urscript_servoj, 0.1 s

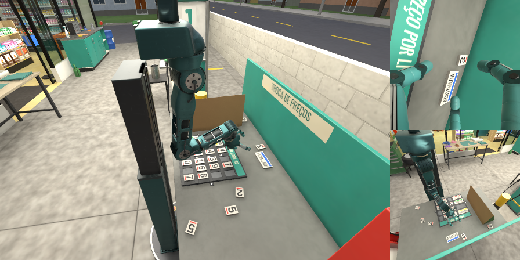R joints -15 -14 120 18 -93 14, 402 139 82, 72 30 -62, 68 -20 70, 87, tips 0 -52 152, 45 26 153, -45 26 153. Torso joints 811. Base. Camera 21 -645 819, 10 79 -60, 99 -14 -2
servoj([-0.2673, -0.2526, 2.0953, 0.3179, -1.6218, 0.2502])
rq_move(105)
set_thumb([0.000, -0.052, 0.152])
set_index([0.045, 0.026, 0.153])
set_middle([-0.045, 0.026, 0.153])
set_torso([0.811])
set_base([0.000, 0.000, 0.0000])

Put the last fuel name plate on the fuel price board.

servoj([-0.1919, -0.2640, 2.0478, 0.2114, -1.4478, -0.1582])
rq_move(104)
set_base([0.000, 0.000, -0.0002])
